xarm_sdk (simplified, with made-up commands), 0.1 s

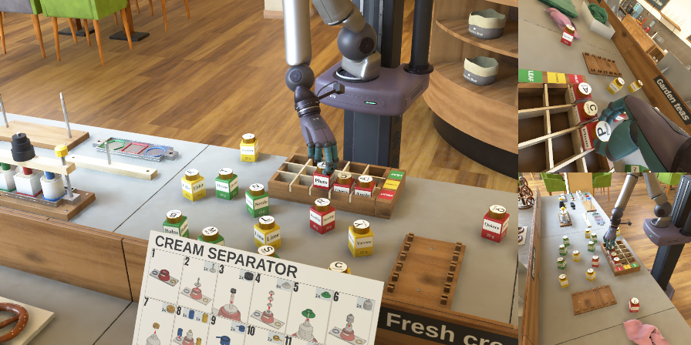R 432 75 106, 0 0 -100, 61 79 0, 31, tips 15 22 124, 24 68 125, 6 68 126, -10 42 56, -22 42 51. Base. Camera 1737 701 881, -74 -47 -48, -51 86 -5
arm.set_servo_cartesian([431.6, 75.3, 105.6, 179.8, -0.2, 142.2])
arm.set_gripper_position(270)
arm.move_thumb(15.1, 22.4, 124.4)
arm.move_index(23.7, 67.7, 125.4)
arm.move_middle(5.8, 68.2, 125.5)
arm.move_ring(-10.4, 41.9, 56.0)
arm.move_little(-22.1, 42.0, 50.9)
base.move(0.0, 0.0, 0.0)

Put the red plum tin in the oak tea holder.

arm.set_servo_cartesian([431.6, 74.5, 87.5, 179.8, -0.2, 142.2])
arm.set_gripper_position(140)
arm.move_thumb(16.1, 38.3, 120.6)
arm.move_index(22.7, 59.5, 123.5)
arm.move_middle(5.6, 60.9, 123.3)
arm.move_ring(-10.6, 42.1, 55.9)
arm.move_little(-21.7, 42.0, 50.7)
base.move(-0.1, 0.0, 0.0)
